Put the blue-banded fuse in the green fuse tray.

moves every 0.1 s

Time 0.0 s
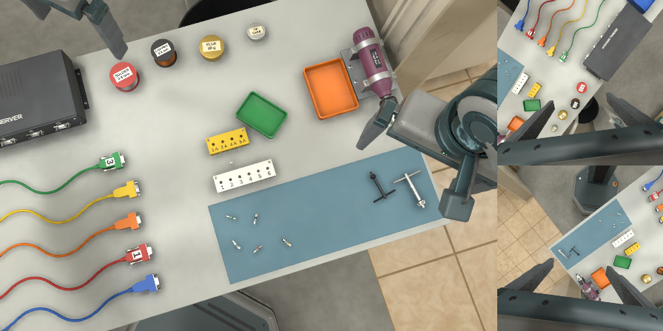C579 R555660282500600500411500546128e597629217 L435665334500600500412500547128e370634293

R500499498 L500499498500500500480
L503500496500498500500
L508503493500495500461e502495500
L515508488500492500500e502490499
L523512483500490500480e503484498
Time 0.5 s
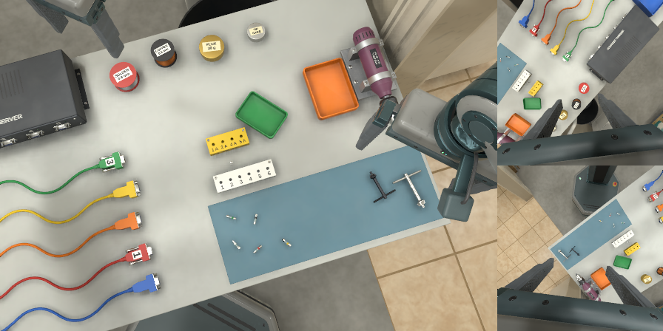C579 R555660282500600500411500546128e597629217 L438667332500600500409500540073e370632293

L530518477500489500500e508488501
L537522472500488500479e514494505
L541525468500487500500
L543526468500486500480
L542526467500486499500
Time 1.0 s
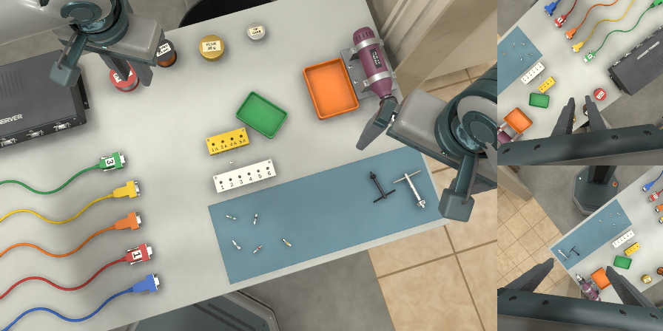C579 R555660282500600500411500546128e597629217 L456678319499600500402499521026e375629295

L542526467500486499500
L542526467500486499500
L543527468500485500500
L543528468500485500500e536504511
L541530469500486499500
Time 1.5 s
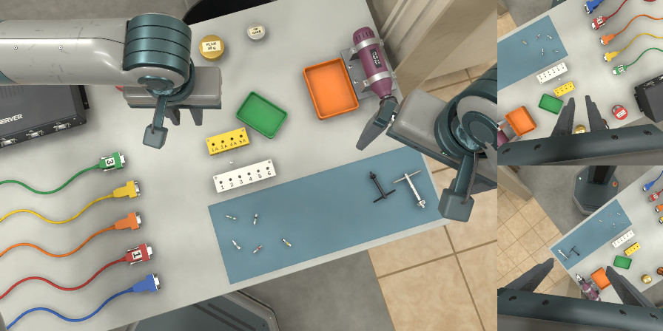C579 R555660282500600500411500546128e597629217 L475691306499600501400499498026e389632301

L538534471500486499500
L536537473500487499500
R500499499 L530539476499487499500
L523538482500488499500
L513533489500489499500
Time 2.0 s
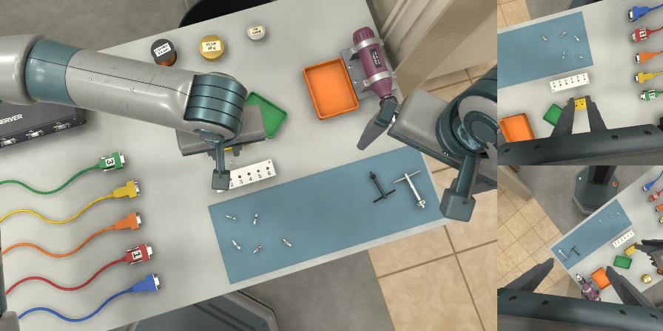C579 R555660282500600500411500546128e597629217 L489708296500600500402500478026e404638304

L506525494500490500500
L502515497500493500500
hold
hold
L500499499
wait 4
L500498498
hold
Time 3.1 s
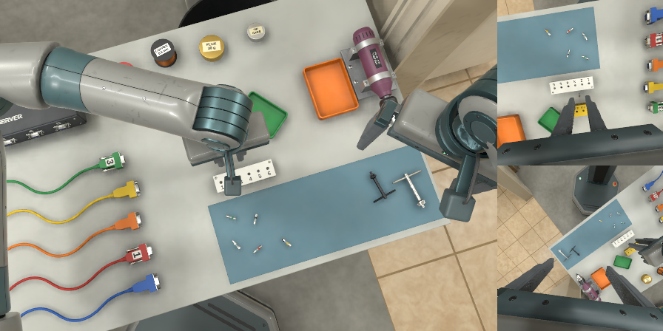C579 R555660282500600500411500546128e597629217 L490714295499600500404500471026e406642305

hold
hold
L500502499
L500506499
L500510499
L500512499e500506501
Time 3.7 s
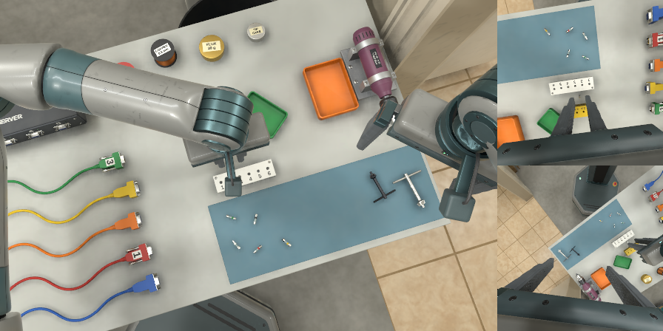C579 R555660282500600500411500546128e597629217 L490716295499600500404500471026e406643305

L500512499e500506501
L500512499e500506501
L500512499e500507501
L500511499
L500511499
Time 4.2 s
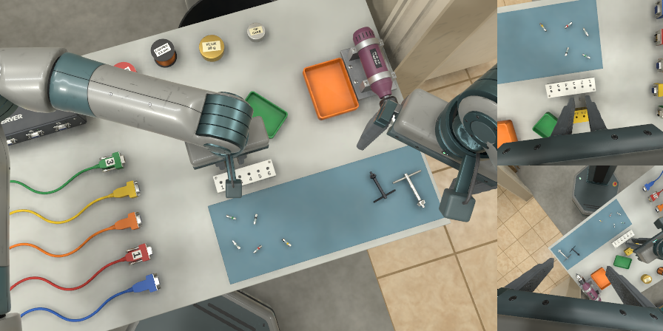C579 R555660282500600500411500546128e597628217 L490721295499600500404500471026e407645305

L500509499
L500505499
hold
L500500499
L500499499500500499474
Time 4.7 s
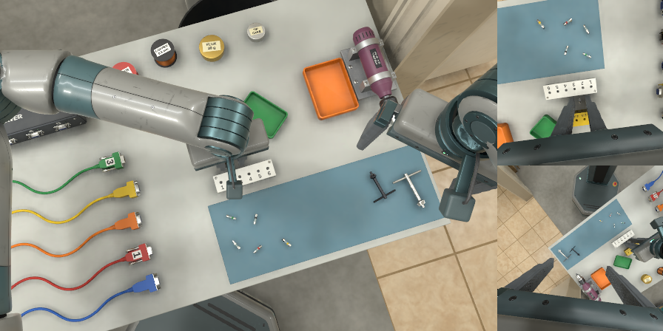C579 R555660282500600500411500546128e597628217 L490724295499600500404500471026e407647305

hold
hold
hold
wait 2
L500494499
L500487500
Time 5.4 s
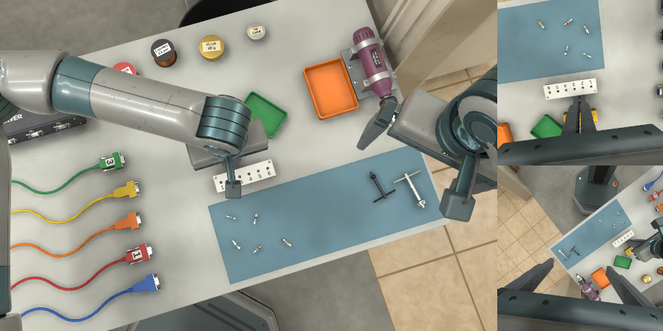C579 R555660282500600500411500546128e597628217 L490724295500600500404500470004e406647305

L503478504
L507472509
L515474521
L521481533
L526490541
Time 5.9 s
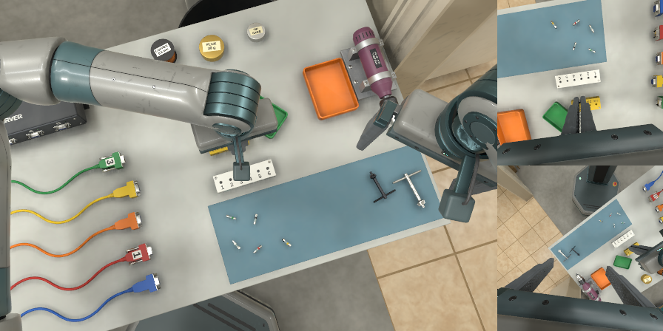C579 R555660282500600500411500546128e597628217 L495714302500600500404500471004e410642305

L528497543e530498500
L525505538e528502500
L520511531e524506500
L512515519e516510500
L505515509e510512501
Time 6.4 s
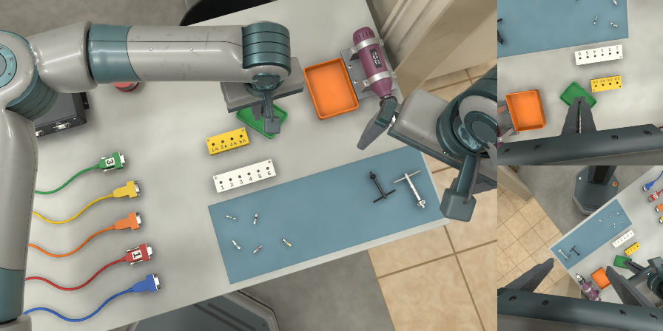C579 R555660282500600500411500546128e597628217 L505716318500600499404500470004e420643306

L501510503501500500500
hold
hold
hold
hold
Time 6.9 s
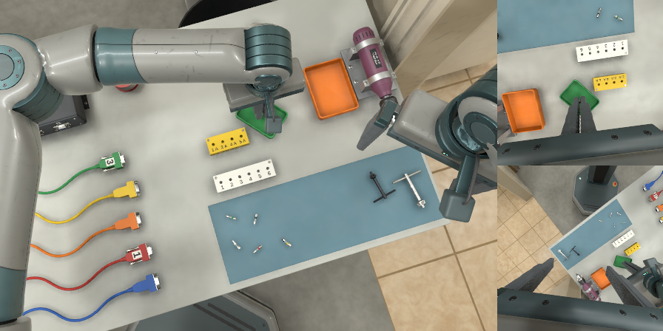C579 R555660282500600500411500546128e597628217 L505719319500600500404500470004e421645306

L500501499
L500503499
L500504499
L500504499
L500504499
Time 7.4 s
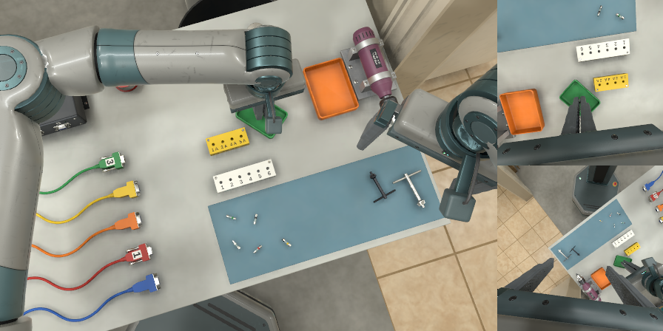C579 R555660282500600500411500546128e597628217 L505721319500600500404500470004e421646306

L500505499
L500505499
L500504499
L499502499
hold
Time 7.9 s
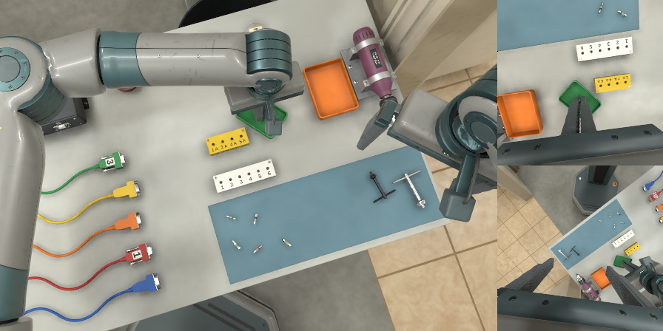C579 R555660282500600500411500546128e597628217 L505723319500600500404500470004e421647306

hold
L500499499
hold
L500499499500500500516
hold
hold
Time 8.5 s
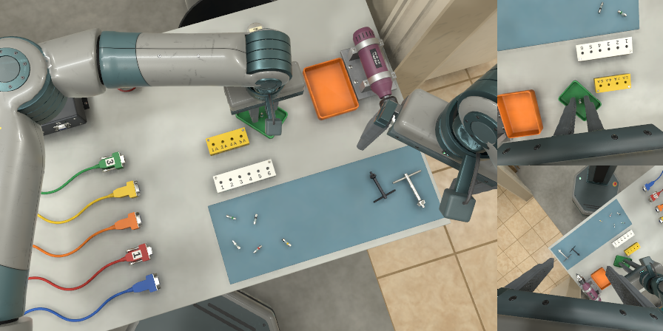C579 R555660282500600500411500546128e597628217 L505723319500600500404500470020e421648306

hold
L500498499
L500493499
L500485499
L500474499
L499465498
L500460498
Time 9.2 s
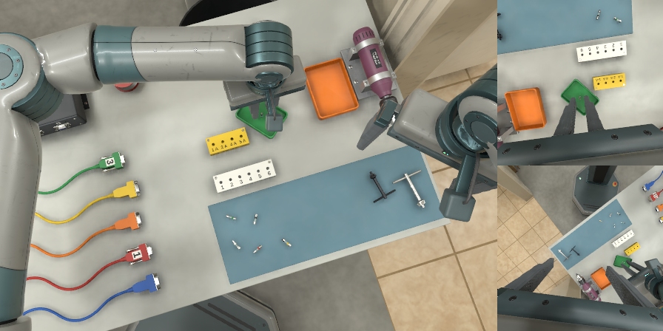C579 R555660282500600500411500546128e597628217 L505717319500600500404500470020e421644306

L500459499e503477498
L500467499e503481498
L500475499
L500486498
hold
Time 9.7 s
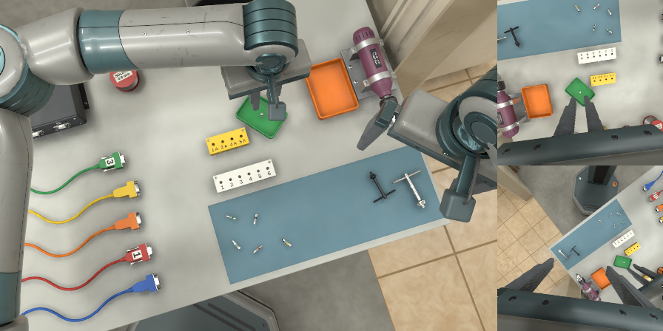C579 R555660282500600500411500546128e597628217 L505702319500600500404500470020e421636305

L499498499
hold
hold
hold
hold
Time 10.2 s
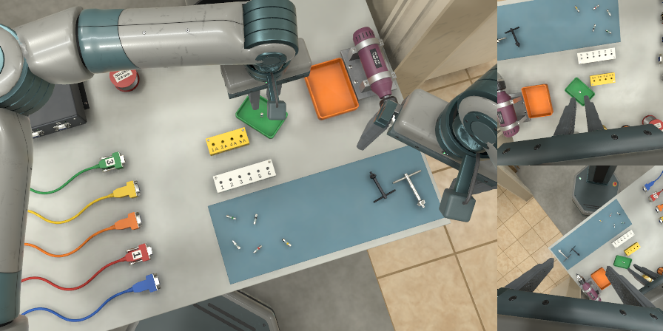C579 R555660282500600500411500546128e597628217 L505702319500600500404500470020e421636305

hold
hold
hold
hold
hold
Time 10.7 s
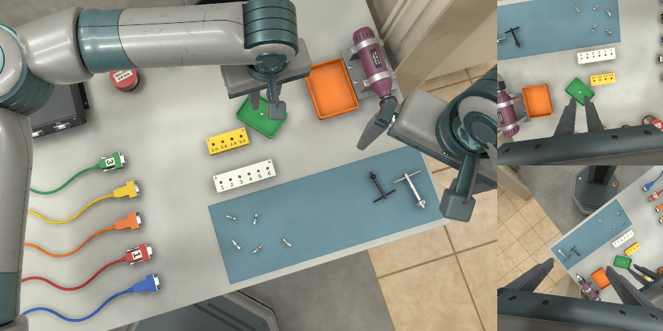C579 R555660282500600500411500546128e597628217 L505702319500600500404500470020e421636305

done
